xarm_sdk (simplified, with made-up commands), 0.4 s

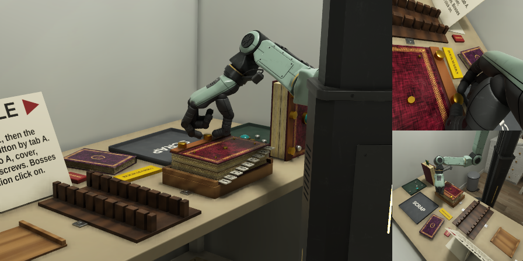R 418 284 89, 1 0 -100, -5 100 0, 11, tips 22 35 128, 23 78 131, 8 52 89, -13 48 80. Base. Camera -1185 340 535, 97 -2 -26, -1 -100 1
arm.set_servo_cartesian([417.7, 284.0, 89.4, 180.0, 0.6, -177.2])
arm.set_gripper_position(84)
arm.move_thumb(21.8, 34.7, 128.1)
arm.move_index(23.5, 77.8, 130.7)
arm.move_middle(8.3, 52.5, 89.3)
arm.move_ring(-13.3, 48.3, 79.5)
base.move(0.0, 0.0, 0.0)

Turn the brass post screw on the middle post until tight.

arm.set_servo_cartesian([417.2, 284.6, 89.0, 179.8, 0.2, -159.5])
arm.set_gripper_position(83)
arm.move_thumb(21.9, 34.8, 128.1)
arm.move_index(23.5, 77.6, 130.3)
arm.move_middle(8.3, 52.8, 88.8)
arm.move_ring(-13.3, 48.1, 79.5)
base.move(0.3, 0.0, 0.0)
